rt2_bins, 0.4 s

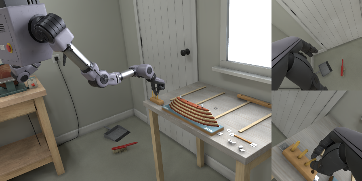R 636 -310 72, 0 0 -100, 100 -9 0, 0, tips 14 37 124, 21 54 125, 5 43 72, -11 40 65, -27 38 58. L 459 354 294, 1 0 -100, -100 1 -1, 96, tips 15 12 123, 26 -105 124, 5 -106 125, -16 -106 122, -39 -100 104. Base. Camera -502 -1165 661, 69 63 -36, 64 -76 -13

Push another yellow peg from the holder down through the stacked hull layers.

0 128 127 166 128 128 128 255 129 128 128 128 127 128 128 128 126 128 128 126 128 128 127 128 128 128 128 128 128 0 128 128 128 128 128 128 128 128 128 128 128 128 128 128 128 128 128 128
